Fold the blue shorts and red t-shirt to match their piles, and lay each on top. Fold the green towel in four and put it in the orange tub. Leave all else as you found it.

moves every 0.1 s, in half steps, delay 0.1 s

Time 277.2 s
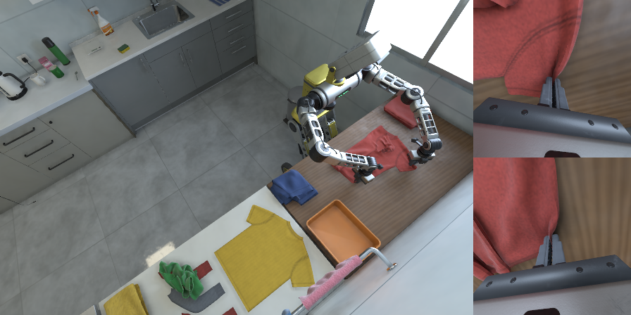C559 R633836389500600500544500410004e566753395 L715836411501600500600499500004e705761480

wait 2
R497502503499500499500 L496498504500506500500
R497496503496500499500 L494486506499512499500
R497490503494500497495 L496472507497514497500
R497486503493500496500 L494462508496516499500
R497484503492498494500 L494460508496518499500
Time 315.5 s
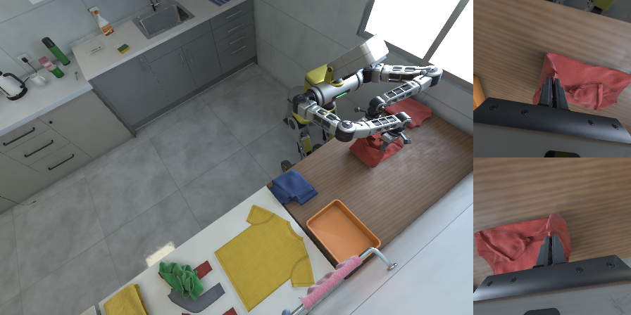C559 R665799420490598482418482446004e598742416 L645799448492598481582518555004e714733484

R525488514496498501500 L528488517496498501500
R514494508497500500500 L514492508499500501500
hold
hold
hold
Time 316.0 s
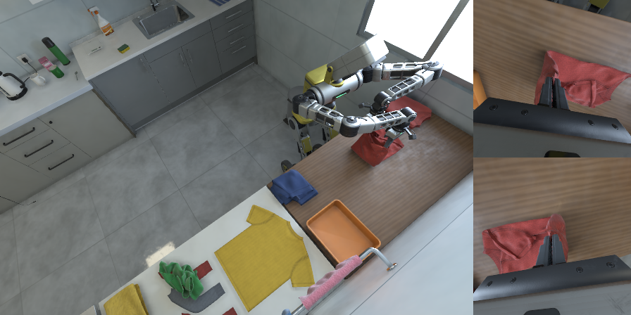C559 R669797423489597480419479446004e604741421 L650797451490597479581520555004e719732494

L500502500499500501500
hold
L500500500
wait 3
R499500499 B500500501
B500500502
R499500499 L499500499 B500500503
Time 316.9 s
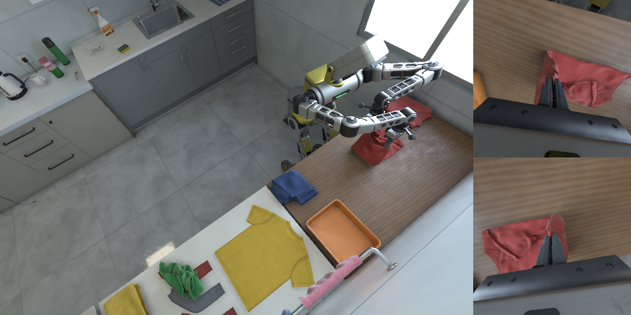C559 R669798423489597480419479446004e604741421 L650797451490597479581520555004e720733494

R497500497499502501500 L497500497500502500500 B500500505
R496500496 L497500497 B500500506
R496498496 L497500497 B500500507
R494498494500502500500 L496500496499502501500 B500500508
R492500494 L494500494499504501500 B500500510
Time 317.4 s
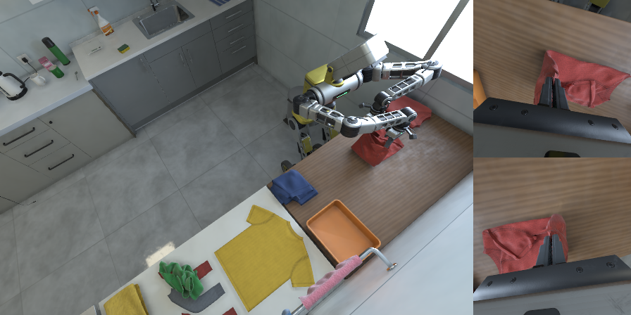C559 R670797423489597479419479445004e605741421 L651797451490597479580520556004e719732495

R490502493500504500500 L492500494500504500500 B500500511
R487500490 L492500494 B500500512
R486500489501504501500 L492500492500504500500 B500500513
R486500489501506501500 L492500492 B500500515
R484500487500506500500 L489500492500506500500 B500500516
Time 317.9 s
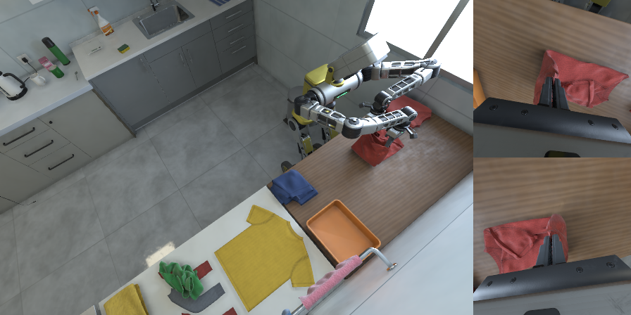C559 R671797424489597479420479444004e607741418 L651797452491597478580520557004e719732498

R483500486499504501500 L487500490499506501500 B500500517
R482500484499506501500 L487500487499506501500 B500500517
R482500484500508500500 L489500489500506500500 B500500518
R479500482500506500500 L486500489500506500500 B500500519
R479500482500506500500 L484500487500508500500 B500500520
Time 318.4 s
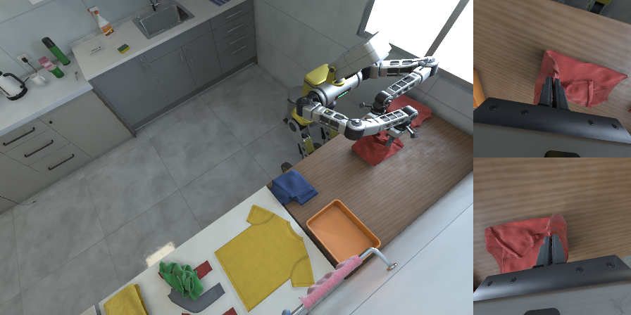C559 R672798425489597479420479444004e609741415 L652797452491597478579520557004e718732502

R479500482500508500500 L486500486499508501500 B500500521
R476500482500508500500 L484500484499508501500 B500500522
R475500480499508501500 L483500486500508500500 B500500523
R475500477499508501500 L482500484500508500500 B500500523
R475500477500508500500 L483500483500508500500 B500500523
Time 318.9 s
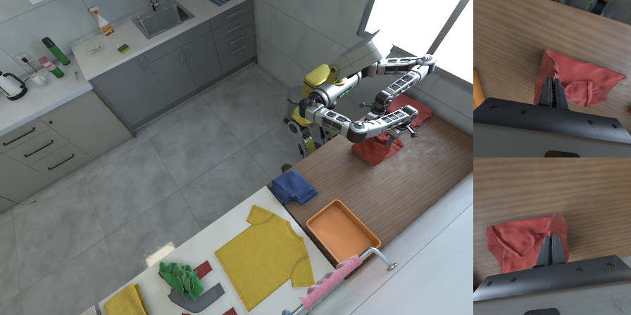C559 R672798426489597479421479443004e611740411 L652797453491597478579520558004e716732505

R472498477500510500500 L482500484500508500500 B500500523
R472498477501510501500 L482498484500510500500 B500500524
R472500477501510501500 L482498484499510501500e487496479 B500500525
R473500476500508500500 L482500482499508501500e487492479 B500500525
R473500476499508501500 L482500482499508501500e487500476 B500500525
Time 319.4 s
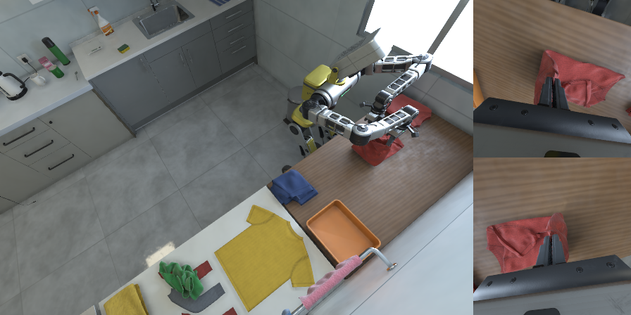C559 R673797426489597480421479442004e613740407 L652797453491597478579520558004e713732510

R472500475499510501500 L479500482500510500500e489502475 B500500525
R470500476500510500500 L480500483500510500500 B500500525
R469500475500510500500 L480500480499510501500 B500500525
R470500476500510500500 L479500482499510501500 B500500525
R472500475500510500500 L480500483500510500500 B500500524
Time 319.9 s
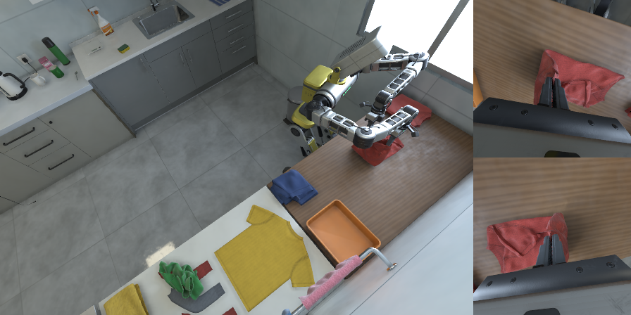C559 R673797426490597479421479442004e616740402 L653797453491597478578521559004e710732514

R472500475500510500500 L480500483500510500500 B500500524
R470500476499510501500 L482500482500510500500 B500500524
R472500477499510501500 L482500482500508500500 B500500524
R473500476500508500500 L480500483499508501500 B500500523
R472500475501508501500 L480500483499510501500 B500500522
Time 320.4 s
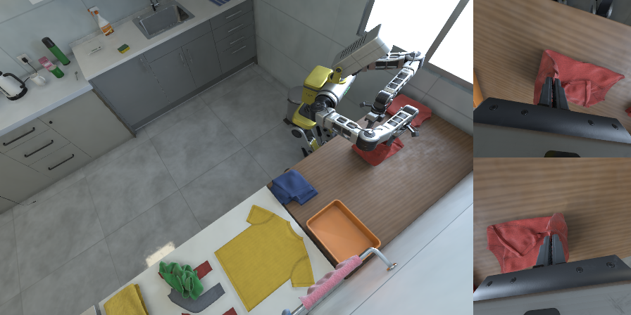C559 R673797426489597479421479442004e619739399 L653797453491597478578520559004e707733517

R472500477501510501500 L480500483500510500500 B500500522
R473500479499510501500 L483500483500508500500 B500500521
R475500477499508501500 L484500484500508500500 B500500521
R475500477500508500500 L484500484499508501500 B500500520
R476500479500508500500e473494484 L483500486499508501500 B500500519
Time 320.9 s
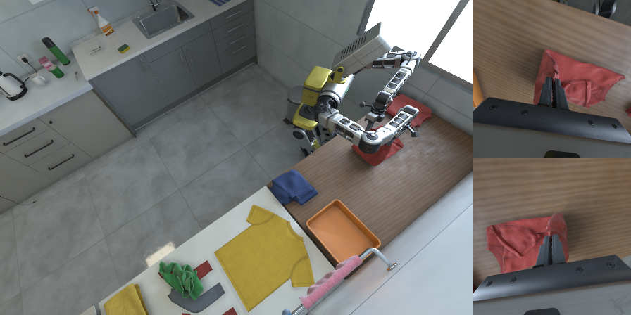C559 R673797426489597479421479442004e620740395 L653797453491597478578520559004e703734520

R477500480500508500500 L483500486500508500500 B500500518
R477500483500508500500 L484500484500508500500 B500500517
R479500482500508500500 L486500486500508500500 B500500516
R480500483499506501500 L486498489500506500500 B500500515
R480500483499506501500 L486498489500506500500 B500500514
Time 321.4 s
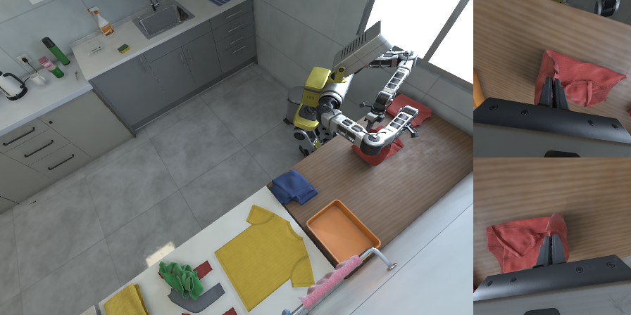C559 R672798425489597479420479443004e621739392 L652797453491597478579520558004e701735522

R482500484500506500500 L489500489499506501500e492496486 B500500513
R483500486500506500500 L489500489499506501500 B500500511
R484500487 L489500492 B500500510
R486500489500504500500 L490500493500504500500 B500500509
R489500489500504500500 L493500493500504500500 B500500508
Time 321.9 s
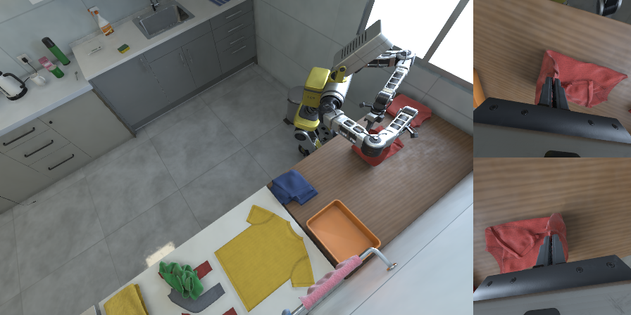C559 R671798425489597479420479443004e622739391 L652797453491597478579521557004e698734523

R490500490500504500500 L493500493500504500500 B500500507
R492500492 L493500493 B500500506
R492500494499502501500 L494500494499502501500 B500500504
R492500494499502501500 L496500496499502501500 B500500502
R494500494500502500500 L496500496500502500500
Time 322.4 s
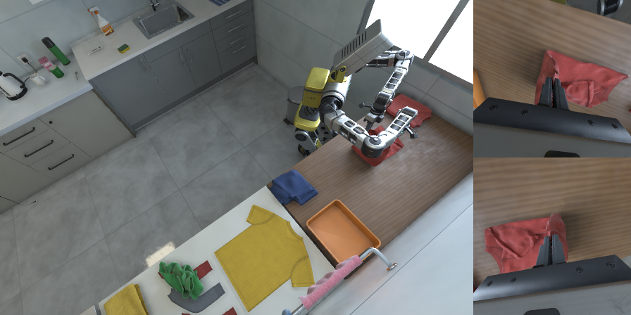C559 R671798424489597479420479444004e622740389 L651797452491597478580521557004e697734523

R496500496500502500500 L496500496500502500500
R497500497
hold
hold
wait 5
R510504507499500501500 L510504507497500503500
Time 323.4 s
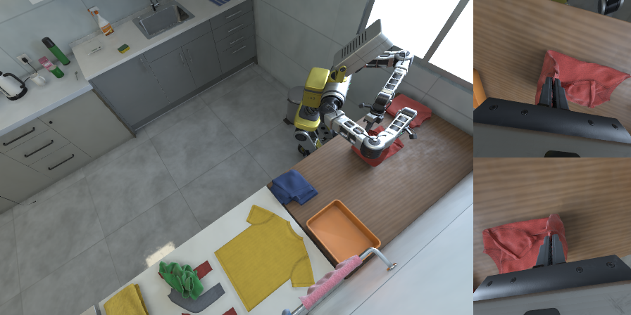C559 R670798423489597479419479445004e621740389 L651797451490597478580521556004e696735522

R521508513496500504500 L521508513496500504500
R530510518494500506500 L531512520494500506500
R534512520492500506500 L535514521493500507500
R537512523492500506500 L538514524492500506500
R538514524492498506500 L542516525492500506500
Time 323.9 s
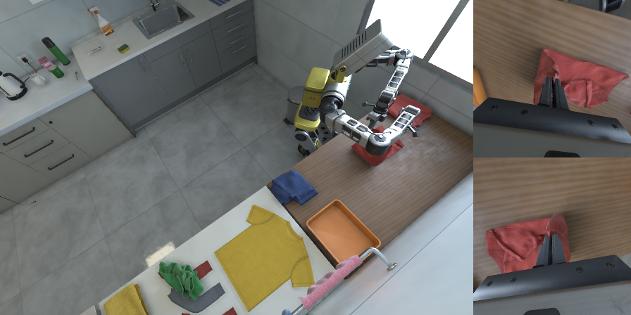C559 R676800427485596475420474446004e629740394 L657799455487596474579526555004e701738531

R538516524492498506500 L542516525492500508500
R541516524492500506500 L541518527492500508500
R541516524493500507500e547496549 L540518525493500507500
R538518524493500507500e544490552 L538518524493500507500
R535520521492500506500e540498551 L535520521492500506500
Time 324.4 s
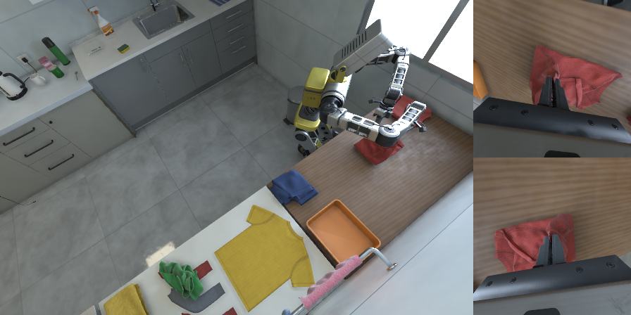C559 R686804433479593468422465448004e643741406 L668804462481592467578535553004e706745546

R535522521493498504500 L535522521492500506500
R533524521494498506500 L535526521493500507500
R533526521494498506500 L535526521494498506500
R533528521493498504500 L533528521494498506500
R533530521493498504500 L531530520494498506500e497520540
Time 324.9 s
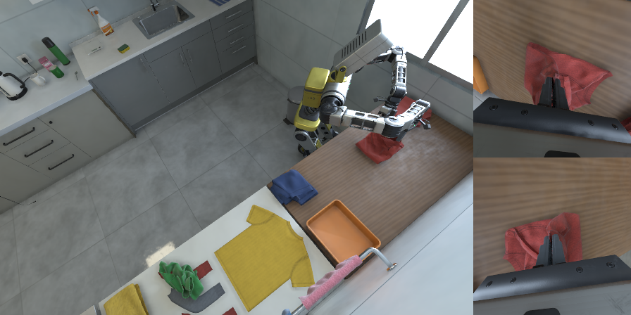C559 R696810439474589462425457449004e653744419 L677810468476589461575543550004e707753559

R530530518493500504500 L530530518494498506500e496518533
R527530516493500504500 L525530517494500506500
R525532514494498503500 L524532516493500504500
R524534516496498504500 L524532516494498503500
R523534514496498504500 L523532514496498504500
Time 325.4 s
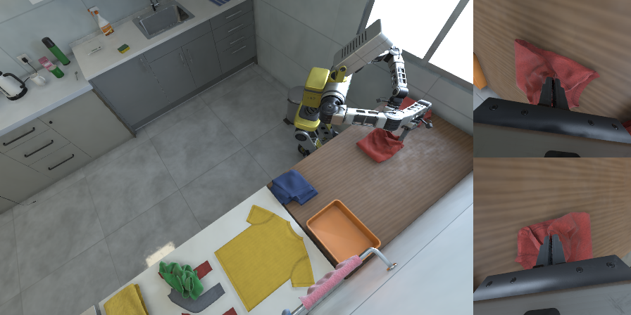C559 R703817444471586457427451452004e659752434 L684818472472586456573549549004e705759568

R520532511494498503500 L520534511496500504500
R517528508 L516530510497500503500
R513522507499500501500 L513522507499498501500
R507512504499500501500 L507512504499498501500
R503504503
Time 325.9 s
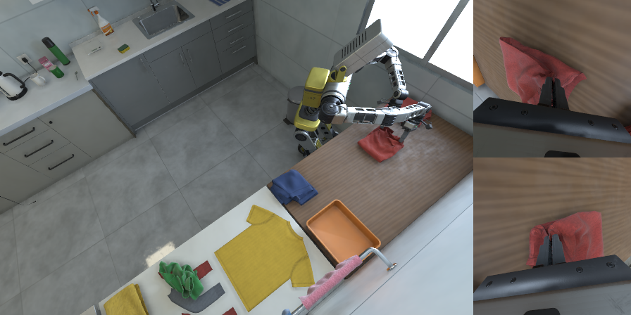C559 R709826447469583454429447452004e661760447 L690826476470583453571552548004e704764572

hold
hold
hold
R500502506 L500500506
R500502511 L500502511
R500504511 L500504511
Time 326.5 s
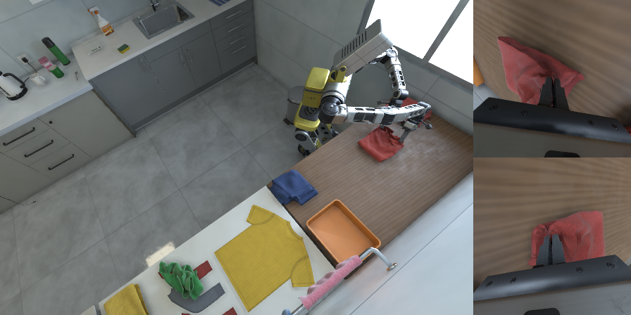C559 R709827448469583454430447453004e661761449 L690827476470583452570553548004e704765573

R500502508500500500510 L500504508500500500510
R500502506 L500502506
hold
hold
L500500500
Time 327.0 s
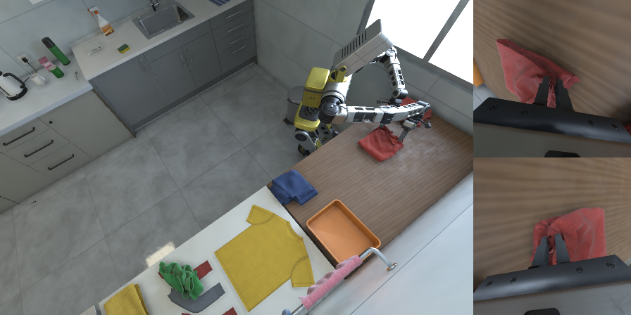C559 R709828450469583454430447453014e661762451 L690828478470583452570553548014e703765574

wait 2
R503496503 L501496504
R504490507 L506492508
R507484513 L508484511
R510480516 L508478514
R510476513 L507476513
R506476508 L506476508
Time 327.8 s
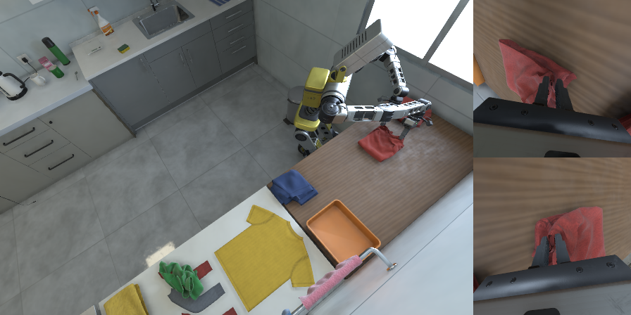C559 R710825452469583454430447453014e661761455 L692824481470583452570553548014e703763577

R500474500503500497500 L501474501504502499500e504476499
R496472496507502496500 L496472493507502496500
R492470486511504492500 L489468486513502490500
R486468483516504487500 L484468484516504487500
R482468479520504486500 L483468480518504484500
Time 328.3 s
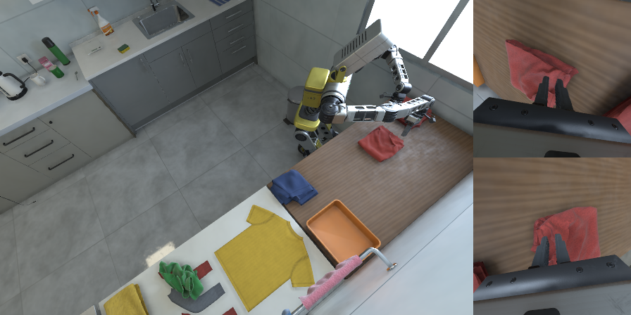C559 R710817452471586458427452451014e662754446 L691817480473586457573548549014e704757575

R479470479521504484500 L480470477520504486500
R477478480520504486500 L476478476518504487500
R476486479517502489500 L476486476517504489500
R473494479514502492500 L473494476516502490500
R470502476513502493500 L470502476514502492500
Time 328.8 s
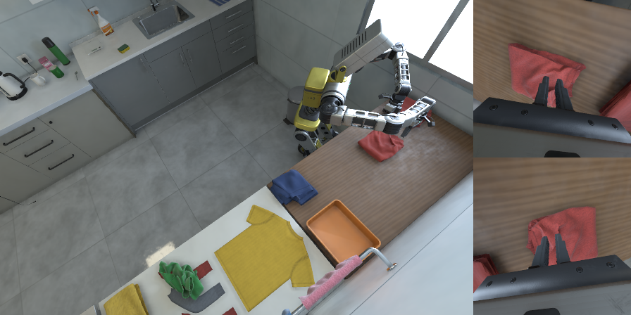C559 R705810446483595475420471447014e654746422 L686810475483595473580529553014e707748560

R467506473513502493500 L466506475511502492500
R463508472511500494500 L465508470510500493500
R459510470511500494500 L460508469510500496500e489488432
R458510469511502494500 L458510469510502496500
R458510469510502496500 L458510469508502494500
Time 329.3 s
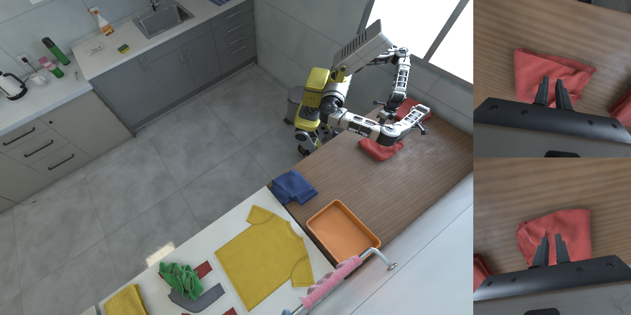C559 R695812439489598486418483445014e643745405 L676812467489598485582518555014e705745543

R460510472508500497500 L459510470508500494500
R463510475508500497500 L465508473508500494500
R466510477508500497500 L467508476507500496500
R472508480506500497500 L475506480506500497500
R480506486504500499500 L480506486504502499500
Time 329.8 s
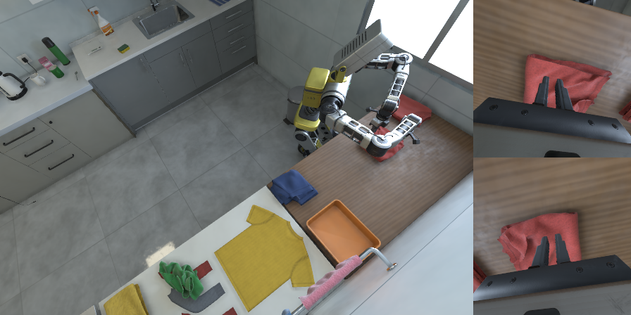C559 R685814432493600494417491444014e630747394 L666814459494600493583509555014e700744527

R489502492 L489504492
L496502499500500500500
L500500500
hold
R504502501500500500516 L504500501500500500515
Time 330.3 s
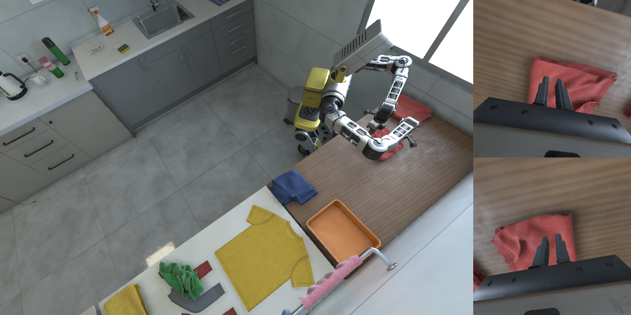C559 R682815430494600496417493444014e627748391 L663815458495600495583507555014e699745523

R521506513503500497500 L520506514501500499500
R537512525503500494517 L537512525503500494517
R547516530503502494500 L547516530503500494500
R548516531503502494515 L550516530503500494515e511496528
R548516531503500494500 L548516531504498496500
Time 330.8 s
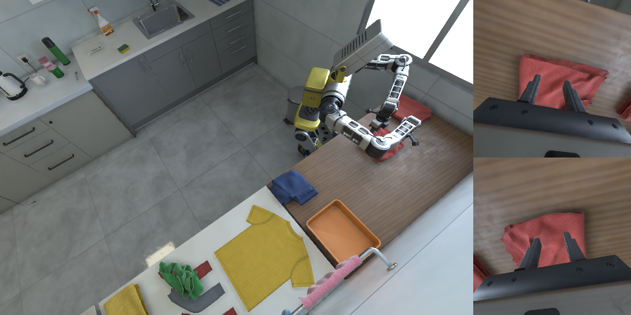C559 R687817433496600498417496444045e632750395 L669817461497600496583504555045e701745527

R544518530503500494500 L544518530504498496500
R527532518e521510518 L527534518503500497500
R508546506 L508550506
R500554500 L499558499
R500552500 L500556500
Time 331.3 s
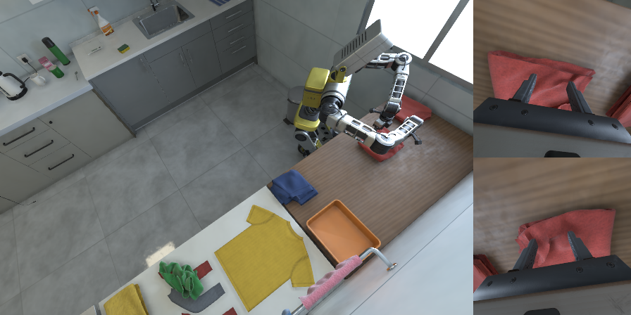C559 R697824440500600500417500445060e639753401 L679824468501600499583500556060e703748532

R500536500 L500540500
R500520500 L500520500
L500508500
R499500499 L500500500
R497480497 L497478497e501482499
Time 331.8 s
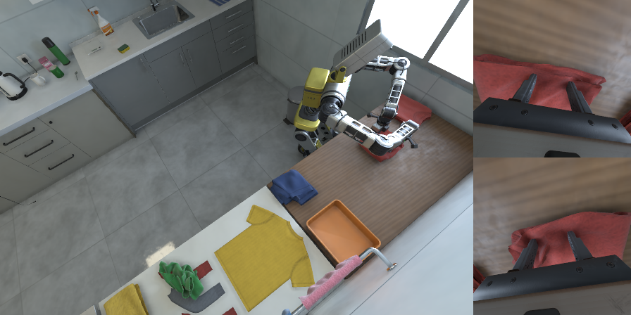C559 R697833440500600500417500445060e640757402 L679834467501600499583500556060e702753531

R496458496e499486496 L496454496e500468500
R493444496e486474486 L493442496e500466503
R489448492501500499488e484472484 L489444494500500500488e499468501
R476466482 L475464483
R459488470500500500486 L456488473500500500488
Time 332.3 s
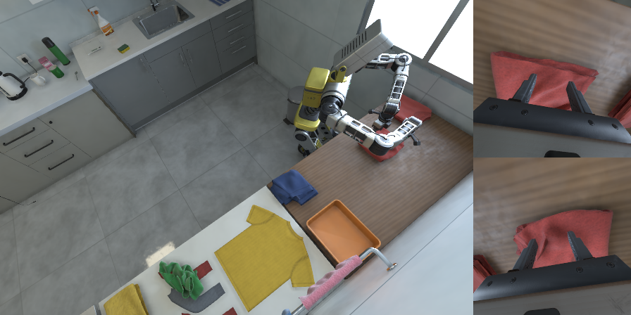C559 R696824439500600500417500445060e637752399 L677824467501600499583500556060e702746531

R452500463 L446500469
R452502463500500503488 L448500470500500500488
R453500465 L448500470
R452500463500500500489 L448500470500500500489
R452500463 L449500469
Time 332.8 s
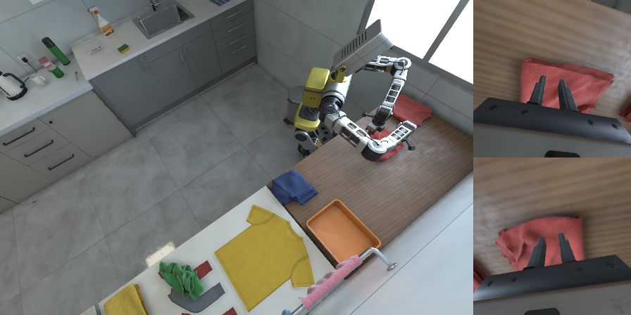C559 R684821430500600500417500445025e625751390 L664821459501600499583500556025e697747520

R455504466 L452504472
R470524479 L469524483e482508473
R490546493 L489544494
R500556500 L499554499
R500552500 L501552499
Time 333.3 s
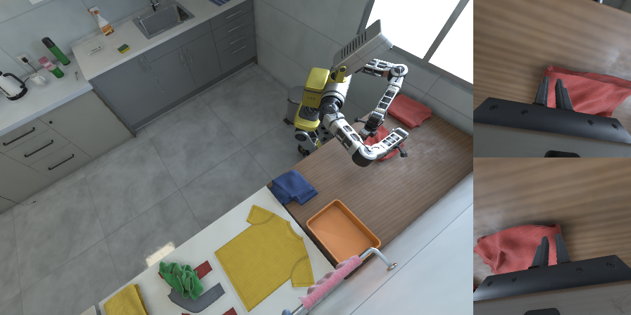C559 R675826423500600500417500445014e615753385 L654826453501600499583500556014e692750511

R499536499e506510503 L500536500
R500520500 L500520500
hold
hold
hold
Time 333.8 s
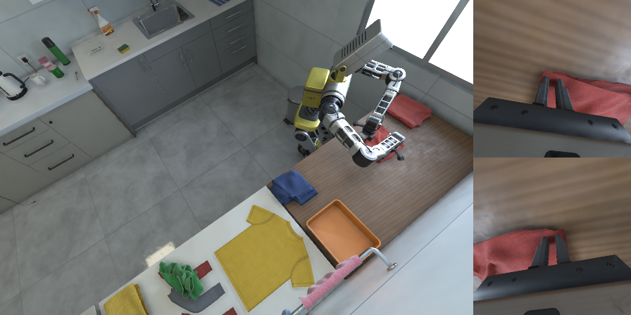C559 R675834423501600500417500445014e617756386 L654834453501600498583500556014e691754510

R500502500 L500500500
R500482500 L500480500
R500458500 L500458500
R500444500 L500446500
R499442501 L500444503
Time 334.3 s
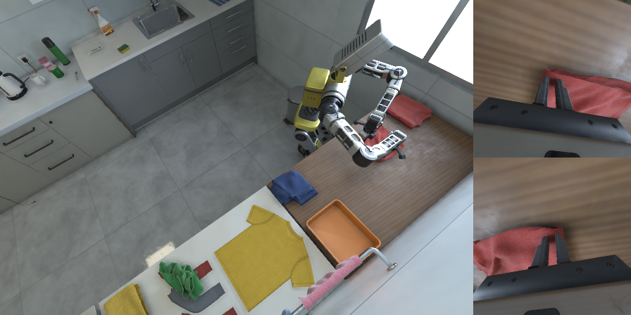C559 R675830423500600500417500445014e616754386 L654830453501600499583500556014e691752511

R500444500 L500444500
R500448500 L501446499e500468503
R500468500 L500468500e499476501
L500490500
hold
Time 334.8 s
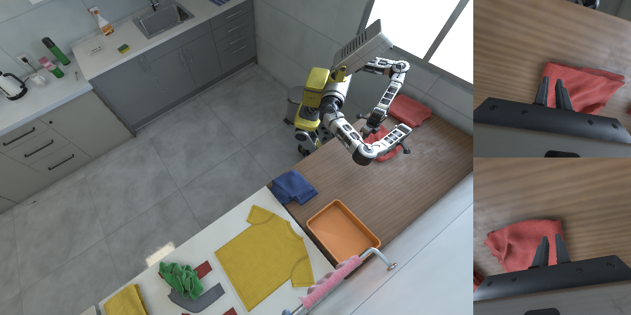C559 R675816423501600500417500445014e614749385 L654816453501600498583500556014e692744512

hold
B500500499
B500500489
B500500472
R497500497 L499500499 B500500455
B500500446
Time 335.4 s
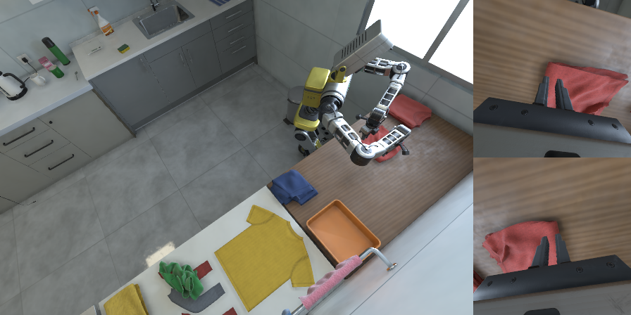C559 R671816420500600500415500448014e610749384 L652816451501600499585500553014e692744509

B500500446
B500500456
B500500474
hold
R503500503 L501500501
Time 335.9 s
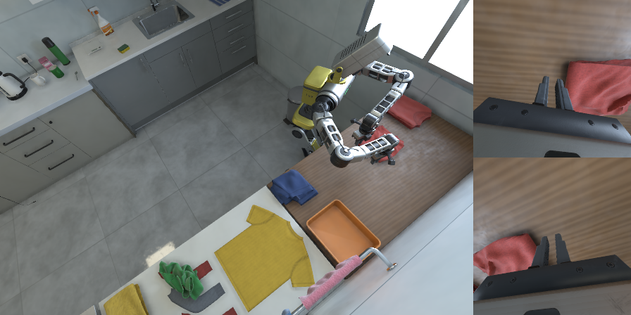C559 R655816409501600500407501463014e588749384 L641816443501600499593500538014e690744493

R501500501
hold
hold
R489494497500498500500 L506502500501498499503
R477488492500494500504 L511504497501496499505
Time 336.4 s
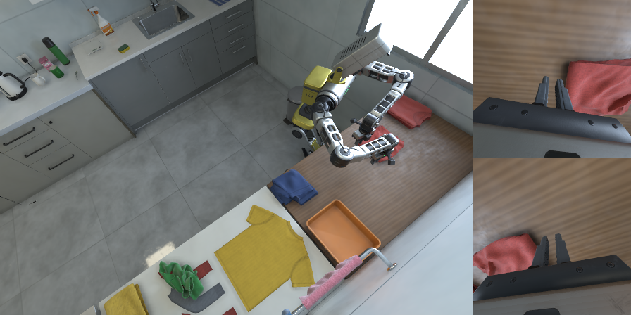C559 R655816409500600500407500463014e588749384 L641816443501600499593500538014e691744493

R469484489500492500500 L516504496503496497500
R462482487500490500503 L518506496501496496504
R458480486500490500500 L518506496501496496500
R455478483500490500503 L520506494503494494504
R452476483501488501500 L523506494504494496500
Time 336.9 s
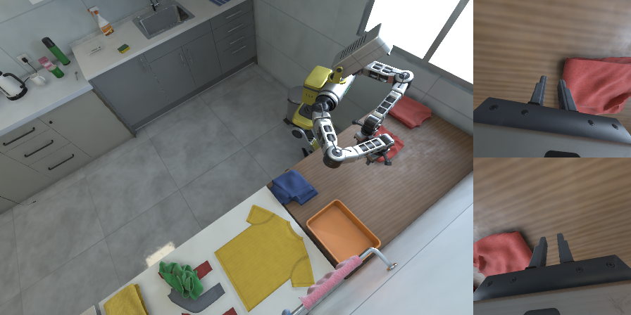C559 R646812406501600500410501456021e578748383 L646818442503600500591497541023e691745493

R450474482501486501504 L524506493504494496505
R449474480500486500500 L525508494503492494500
R446474480499488501503 L525508494503492494504
R446474480499488501500 L524508493503494494500
R448474482500486500503 L524508493503494494504
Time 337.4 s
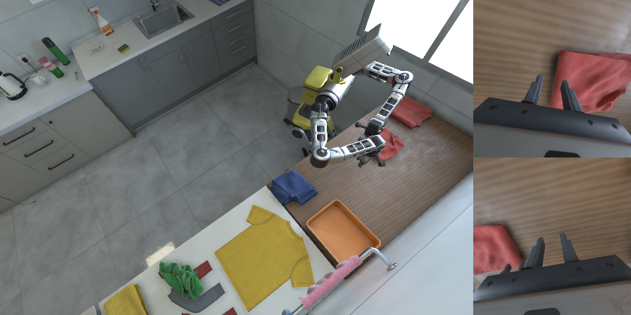C559 R633805401500600500416500446031e562747385 L652819440508600504588491547036e690745493

R449474483501488501500 L523508494503492494500
R452476483501488501503 L523506494501492496504
R455478483500488500500 L521506496503494497500
R458478483500490500500 L521506496504496496500
R460480486500492503500 L518506496501496496500
